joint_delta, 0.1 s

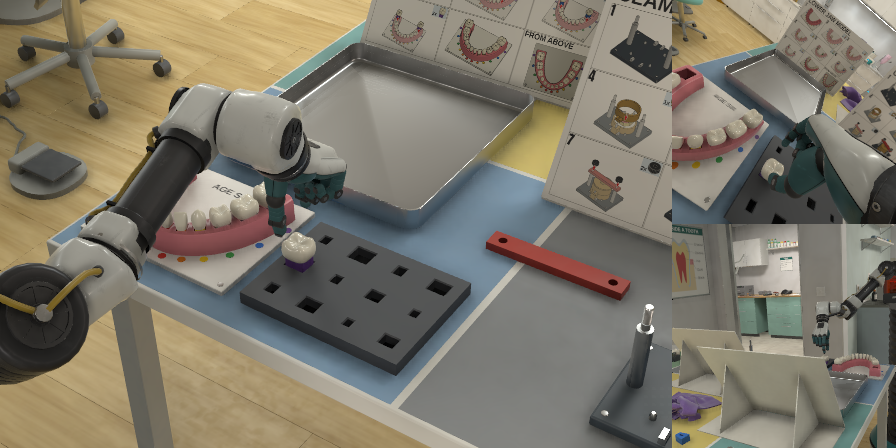R joints 17 44 86 46 -65 5, 520 -484 91, 4 11 -99, 99 -10 3, 29, tips 15 16 124, 15 77 126, 6 44 74, -10 40 66, -21 39 59. Torso joints 412. Base. Camera -440 -964 884, 73 32 -60, 39 -92 -2

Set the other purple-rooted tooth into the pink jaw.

R484503497482509561501t500500500i500500500m500500500r500500500l500500499
